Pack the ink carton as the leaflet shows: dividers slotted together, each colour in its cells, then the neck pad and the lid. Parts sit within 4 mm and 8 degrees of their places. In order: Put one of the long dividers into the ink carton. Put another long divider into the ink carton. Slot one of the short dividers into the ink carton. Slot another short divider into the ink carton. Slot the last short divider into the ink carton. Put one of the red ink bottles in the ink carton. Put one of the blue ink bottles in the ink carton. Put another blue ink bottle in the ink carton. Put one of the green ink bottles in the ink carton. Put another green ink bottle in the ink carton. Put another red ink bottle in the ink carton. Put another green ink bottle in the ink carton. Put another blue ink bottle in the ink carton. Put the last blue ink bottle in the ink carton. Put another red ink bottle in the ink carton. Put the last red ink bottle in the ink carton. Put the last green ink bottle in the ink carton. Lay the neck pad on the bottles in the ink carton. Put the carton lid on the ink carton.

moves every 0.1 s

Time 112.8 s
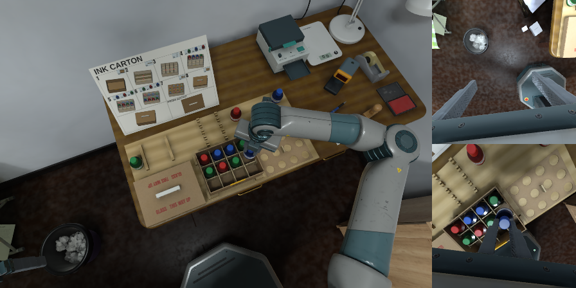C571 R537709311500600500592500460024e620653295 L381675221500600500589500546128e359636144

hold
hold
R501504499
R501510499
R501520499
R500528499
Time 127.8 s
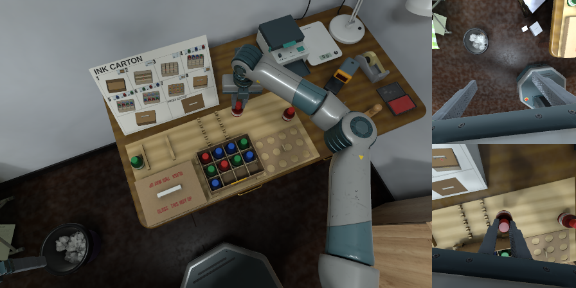C571 R528712356500600501600500501024e596653304 L381675221500600500589500546128e359636144

R492480443500491500500
R491491436499490500500
R490496433499489500500e515500496
R490499432498489500500e511499497
R490500432499489500500
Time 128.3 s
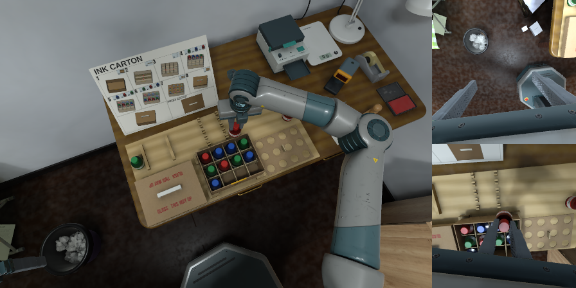C571 R524707331500600502599500516024e604652302 L382675221500600500589500546128e359636144

R490501432498489500500
R490501431499489500500
R490502432499489500500
R491503434499490500500
R492504444498491500500
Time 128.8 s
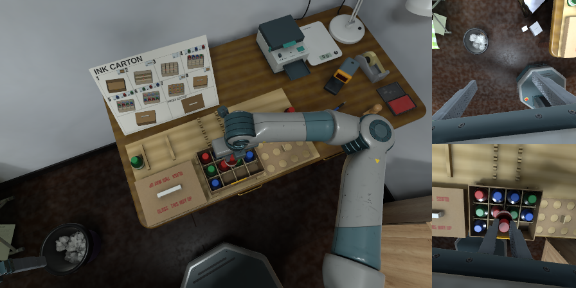C571 R520708303500600502595499531024e604652302 L381675221500600500589500546128e359636144

R494504457498493500500
R496502474
hold
hold
hold
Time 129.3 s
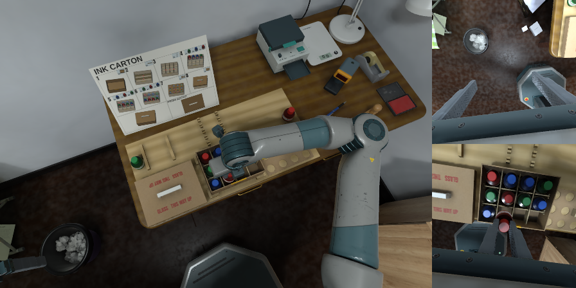C571 R518709292500600500593500537024e601653302 L381675221500600500589500546128e359636144

hold
R502504500
R502510500
R503520500
R502527500e502513499
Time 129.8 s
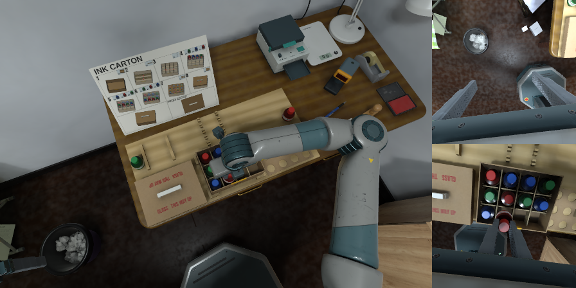C571 R519713292500600500593500537024e602655302 L381675221500600500589500546128e359636144

R502534499e502515499
R501537500
R501534499
R501528500
R501520499
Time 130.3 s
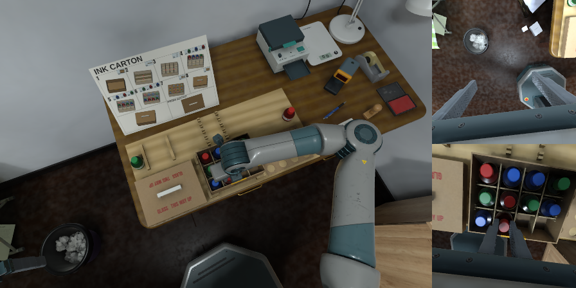C571 R519727292500600500593500537024e603662302 L381675221500600500589500547128e359637144

R501514499500500500514
R500507499501500500504
hold
hold
R501500500
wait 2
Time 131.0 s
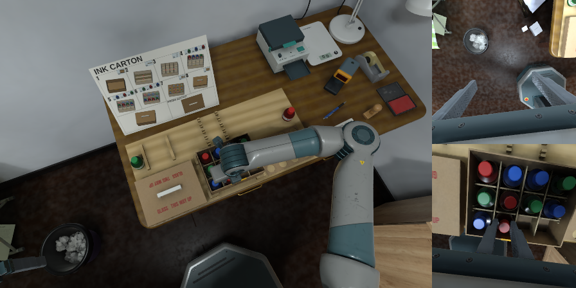C571 R519731292501600501593499537028e603664301 L381675221500600500589500546128e359637144

hold
R501486499
R503474501500500500505
R512468511
R523472523
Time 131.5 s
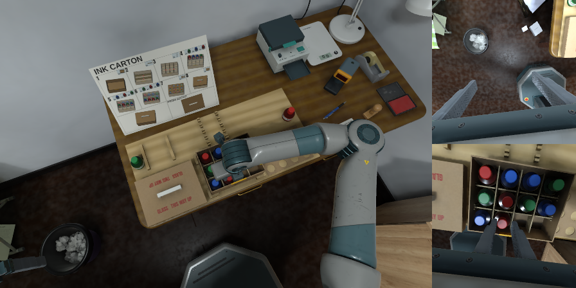C571 R521723294501600501593499537033e604661301 L381675221500600500589500546128e359637144

R535482535
R542490543
R546497546
R548499548500500500505
R548499548e534494483
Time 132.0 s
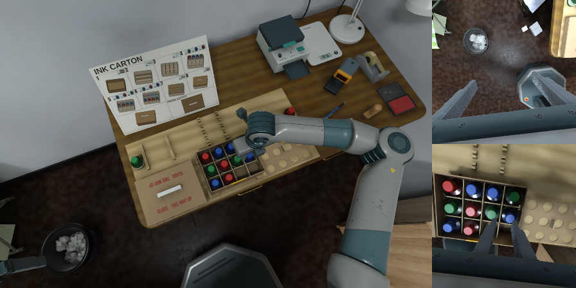C571 R538720312500600500593500537038e619658295 L382675221500600500589500546128e359637144

R548498548
R547498548
R547498548
R547499548
R548499548
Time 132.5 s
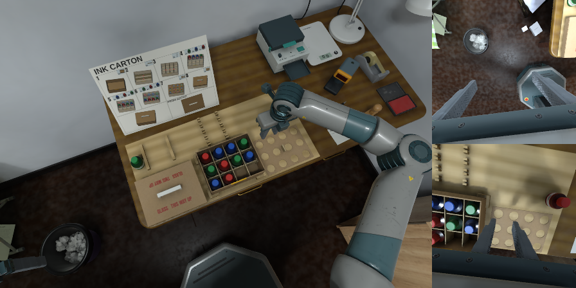C571 R558720333500600499593500537038e630657289 L382675221500600500589500546128e359637144

R548499548501501500505
R547499548501501500503
R546500547
R544502545
R538503538e494497505
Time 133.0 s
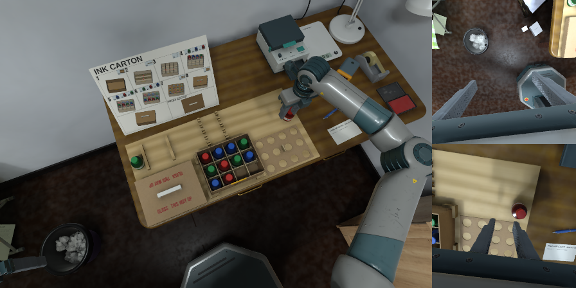C571 R576720351499600499593501536041e632657287 L382675221500600500589500546128e359637144

R529504529e493497505
R517502517e495500503
Re496500503
hold
hold
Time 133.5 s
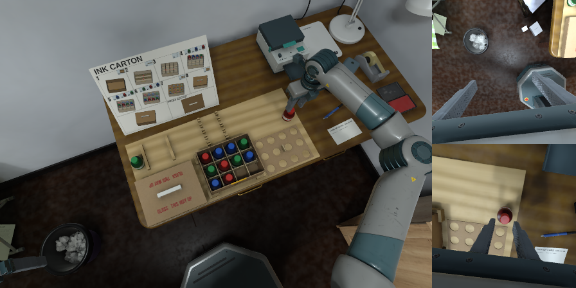C571 R584721359500600500593500536041e631656288 L382675221500600500589500546128e359637144

hold
hold
hold
R500505501
R501511502
R501519502
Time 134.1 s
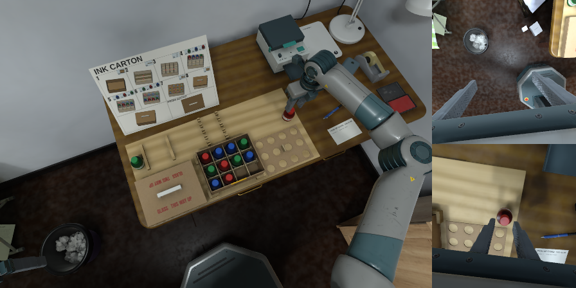C571 R584724360500600500593500536041e631657288 L382675221500600500589500546128e359637144

R501522501
R500521500
R500516499
R500509499
hold
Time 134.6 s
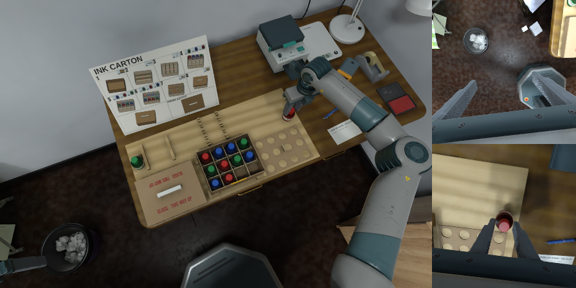C571 R584731360500600500593500536041e630660289 L382675221500600500589500546128e359637144

hold
R500499499500500500460
hold
hold
hold
R500497499
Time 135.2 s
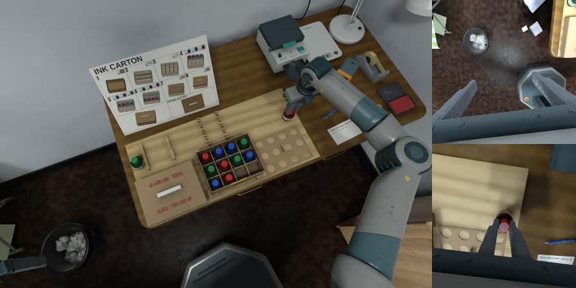C571 R584731360500600500593500536024e630660289 L382675221500600500589500546128e359637144

R500486499
R500472499
R498458496
R495450492
R488451484
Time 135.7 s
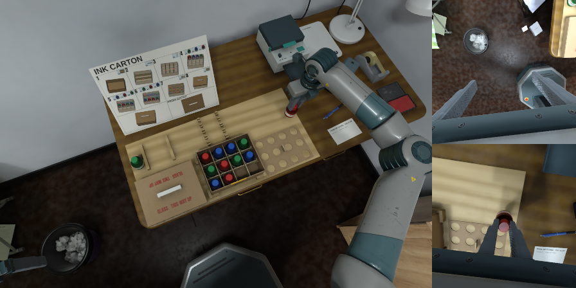C571 R583718359500600500593500536024e631656288 L382675221500600500589500546128e359637144

R481456476
R471469464
R464480455
R459490449
R457496447e498499502
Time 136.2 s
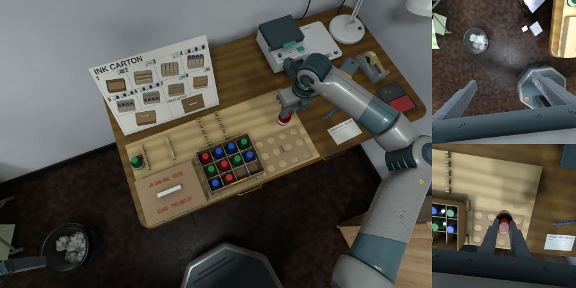C571 R570707343500600501593499536024e633653287 L382675221500600500589500546128e359637144

R457499446e495499503
R456500445e492499506
R457501445e488501509
R456501445e484501511
R456500446e480501512
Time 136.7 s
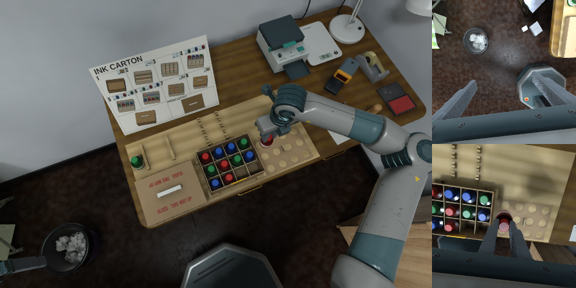C571 R551708321500600501593499536024e630652289 L382675221500600500589500546128e359637144

R456500446e477499514
R457501446
R459502448
R465503456
R473503466
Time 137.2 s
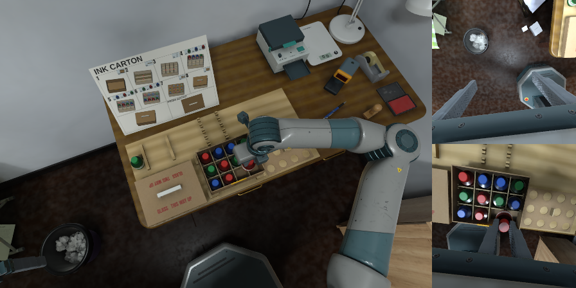C571 R534708300501600501593499536024e619652295 L381675221500600500589500546128e359637144

R484502479
hold
hold
hold
hold
R500504500
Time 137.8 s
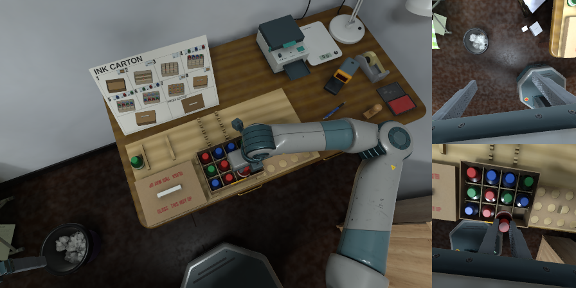C571 R531709296500600500593500536024e615653297 L382675221500600500589500546128e359637144

R500510500
R500520500
R500528499
R501535499
R501538499e500515499
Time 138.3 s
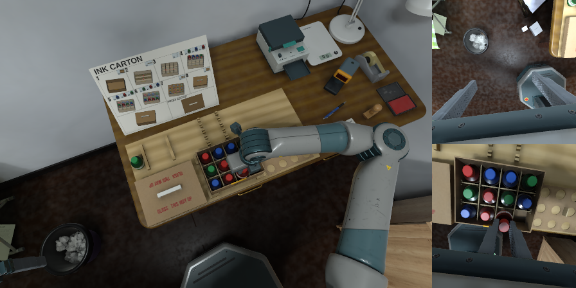C571 R531716297500600500593500536024e615657297 L381675221500600500589500546128e359637144

R501534499
R500527499
R500519499
R501513499500500500515
R501507500500500500504
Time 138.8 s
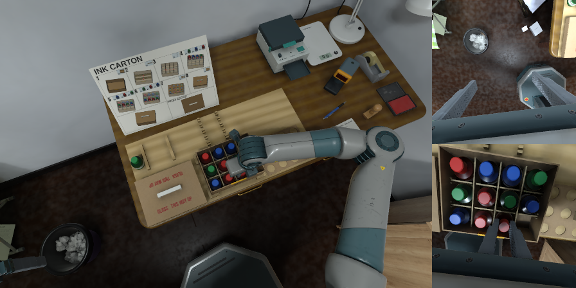C571 R531730296500600500593500536025e616662297 L381675221500600500589500546128e359637144

hold
hold
R500500499
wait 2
R501499499
R501497499
R501486499
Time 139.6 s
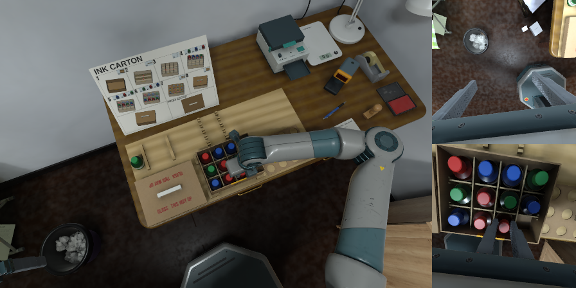C571 R531730296500600500593500536028e616662297 L381675221500600500589500546128e359637144

R498475500500499500505
R485470502500498500500
R469473504500496500500
R452482506500495500500
R441490507500493500500
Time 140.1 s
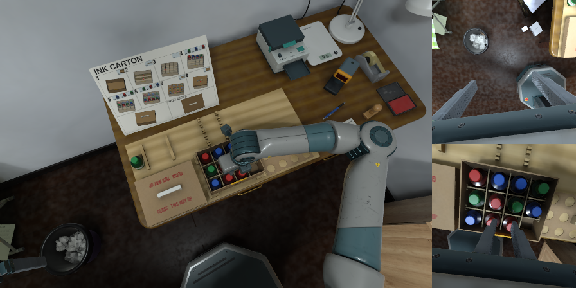C571 R523721298500600500592500539033e607659300 L382675221500600500589500546128e359637144

R436496507500493500500
R435498508500493500500e434500514
R435499508501493501504e434498511 Le500499502
R435499508501493501500
R435500508501493501500
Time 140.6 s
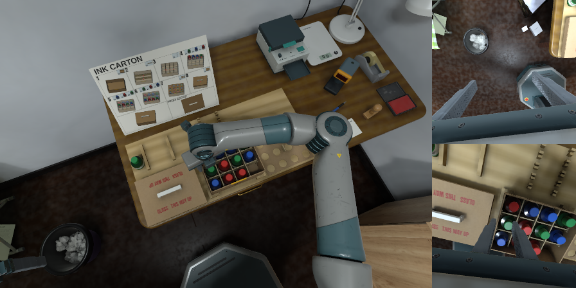C571 R495720301501600499587500549037e579658306 L381675221500600500589500546128e359637144

R434498508501493501500
R435499508501492501500
R435499508501492501500
R435499509501492501505
R435498509501493501503
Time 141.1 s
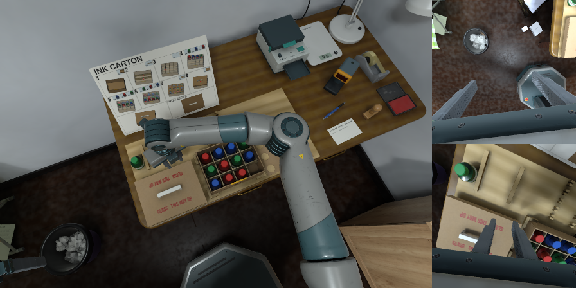C571 R467720305501600499581500558038e551657305 L381675220500600500589500546128e359637144

R435499509501493501500
R436499509501493501500
R436501509501493501500
R439502509501493501500
R448503507501494501500
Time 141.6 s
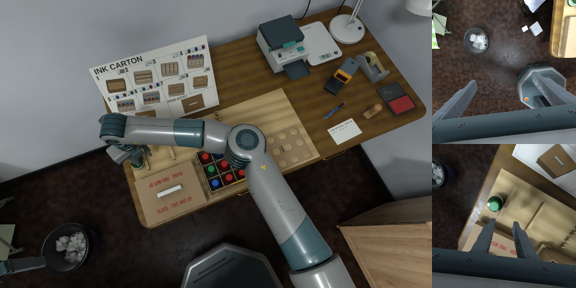C571 R442720308501600499576500565040e523656295 L381675220500600500589500546128e359637144

R461504505501495501500
R478502503
R491501502
hold
R501499501501500501500
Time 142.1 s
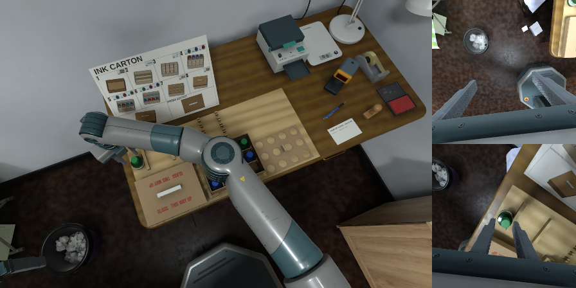C571 R428721310501600499572500569040e510656288 L381675221500600500589500546128e359637144

hold
hold
R503505500
R505511500
R506519500
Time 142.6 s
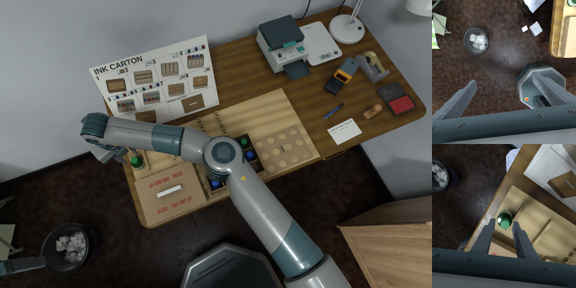C571 R429723310500600500572500569040e511657289 L381675220500600500589500546128e359637144

R504522500
R503521500
R502517499
R501510499
hold
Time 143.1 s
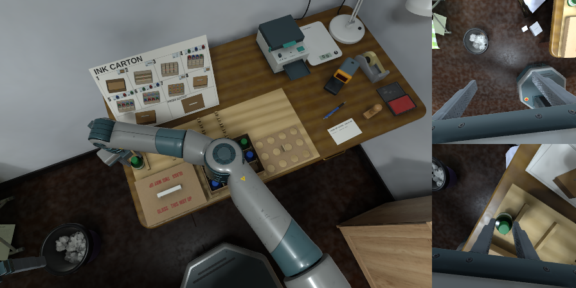C571 R430731311500600500572500569040e512661289 L381675221500600500589500546128e359637144

hold
R502499499500500501460
hold
hold
hold
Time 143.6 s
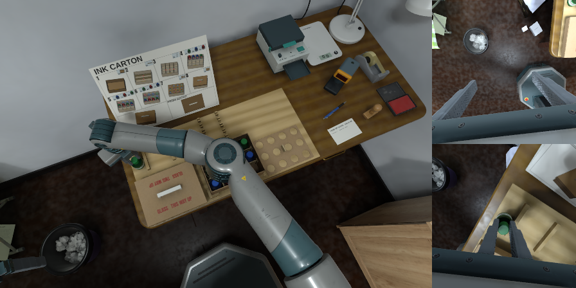C571 R430731311500600500572500569024e513662289 L381675221500600500589500546128e359637144

R501496500
R501485500
R502470500
R506455499
R512448498500499500500
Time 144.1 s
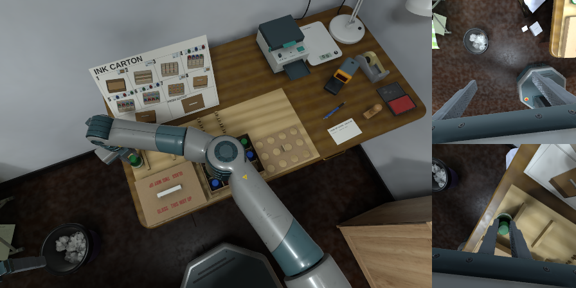C571 R430724311500600500572500569024e513657290 L381675221500600500589500546128e359637144

R524450498500498500500
R537457496500496500500
R553470496500495499500
R564483495499494499500
R571492494499493499500
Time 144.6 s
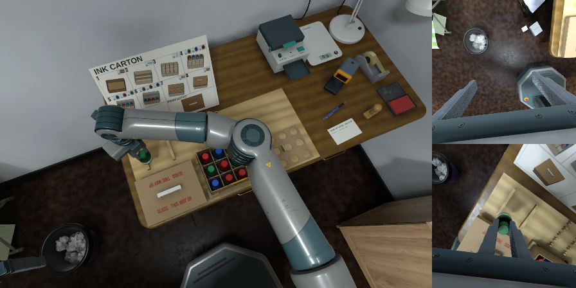C571 R445708309500600501568500573024e530649299 L381675221500600500589500546128e359637144

R573497494499493500500
R574499494499493500500
R574500494499493499500
R574501494499493499500
R573501493499493499500
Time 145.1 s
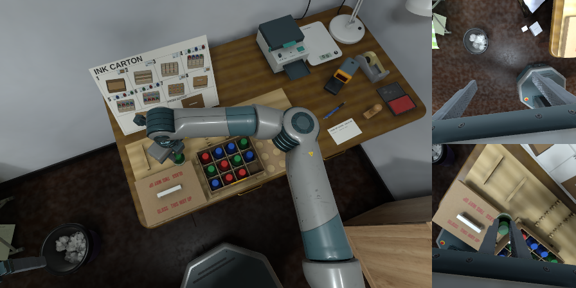C571 R476707307499600501560500580024e561651306 L381675221500600500589500546128e359637144

R573501494499493499500
R573500494499493499500
R573500494499492499500
R573500493499492499500
R573501493499493499500
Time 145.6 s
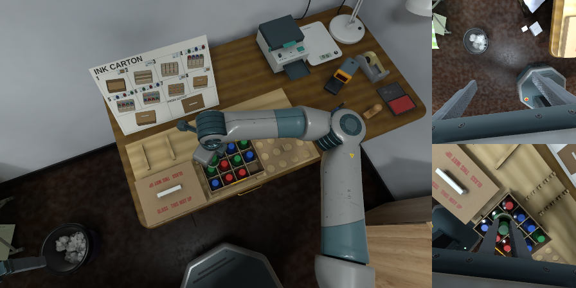C571 R506708305499600501551500586024e590652305 L381675221500600500589500546128e359637144

R573501494499493500500
R573501494499493500500e569501478
R571502494500493499500e567500474
R560503495500494499500e555500475
R546504496500495499500e541501479
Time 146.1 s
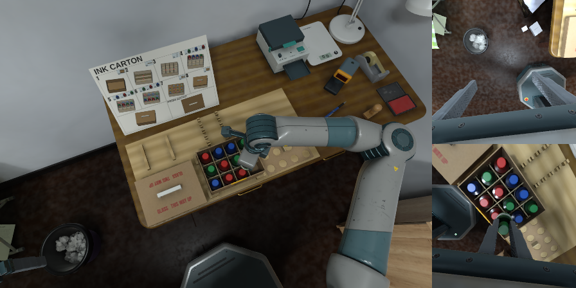C571 R535708303499600501542500591024e620653295 L382675221500600500589500546128e359637144

R527503497
hold
hold
hold
hold
R500503499
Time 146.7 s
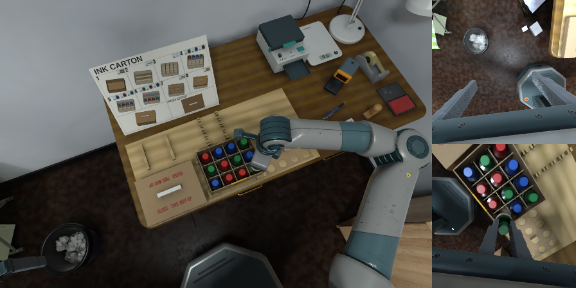C571 R542709302500600500540500592024e626653292 L381675221500600500589500546128e359637144

R500509499
R500519499
R500528499
R501534500
R501537499
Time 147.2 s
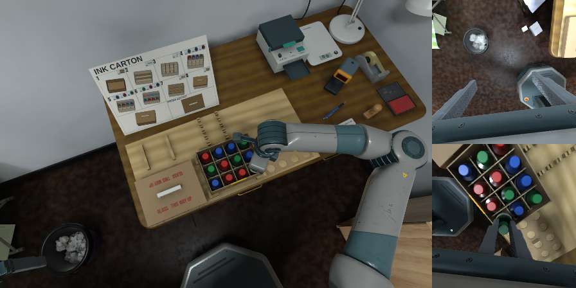C571 R542717302500600500540500592024e626657292 L382675221500600500589500546128e359637144

R501533499
R500527499
R500519499
R500513499500500500514
R500507500500500500504
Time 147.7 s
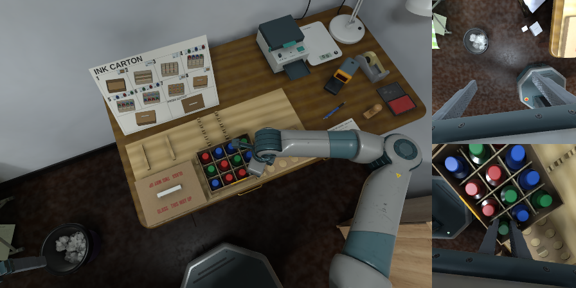C571 R542730302500600500540500592032e626662291 L382675221500600500589500546128e359637144

hold
hold
R501499499
hold
hold
R501487499
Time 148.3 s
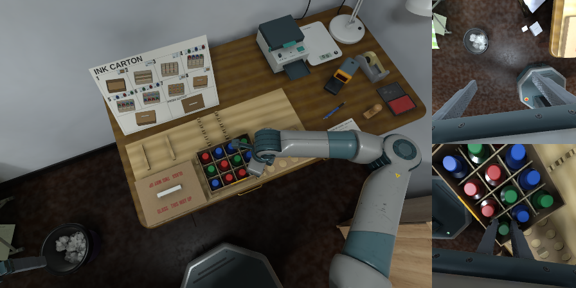C571 R542730302500600500540500592028e626662291 L382675221500600500589500546128e359637144

R501476500500500500505
R504469502500496500500
R508471504500490500500
R512481507500484500500e507490496
R515490509500481500500e510493494
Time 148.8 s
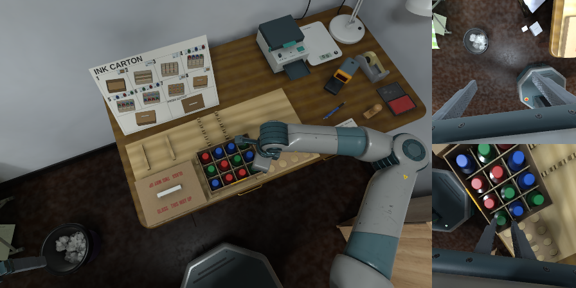C571 R544720304500600500529500596033e628658290 L381675221500600500589500546128e359637144

R516498510500479500500e512494493
R517501510500479500505e513499492
R517501510500478500500e510501493
R517500511500478500507e510501493
R517500511500478500500e510500493
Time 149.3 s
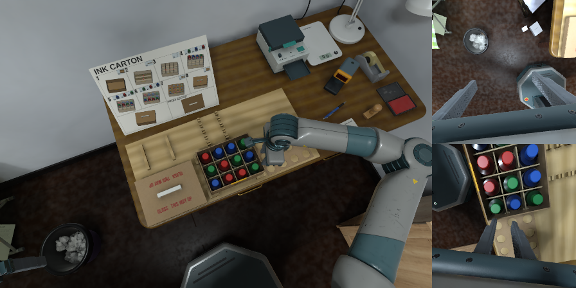C571 R551720309500600500497500600033e633657287 L382675221500600500589500546128e359637144

R517501511500479500510e510499493
R517501510501479500500
R515501510501480500500
R513500508501483500500
R510500506500487500500
